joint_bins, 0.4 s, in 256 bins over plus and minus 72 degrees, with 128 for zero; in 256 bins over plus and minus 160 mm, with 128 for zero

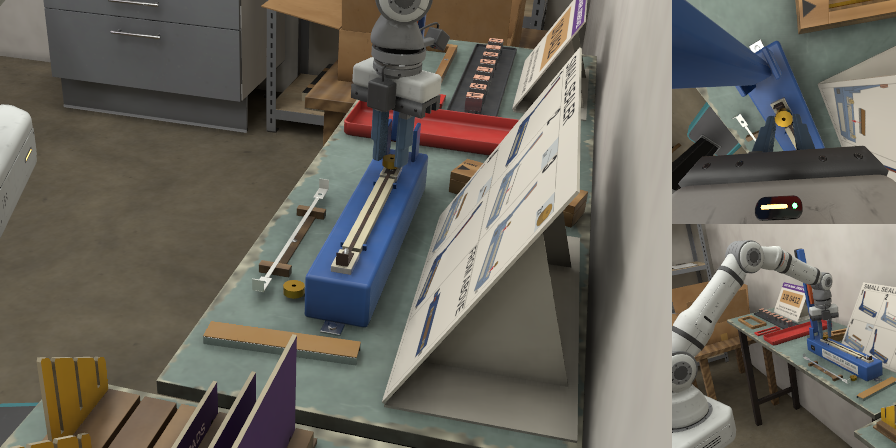R joints 7 45 75 1 60 -56, 701 -77 93, -1 1 -100, 76 -65 -1, 24. Torso joints 443. Base. Camera 506 -1198 592, 10 88 -47, 100 -9 4

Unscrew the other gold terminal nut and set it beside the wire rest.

128 129 126 128 129 38 45 128 128 128 128
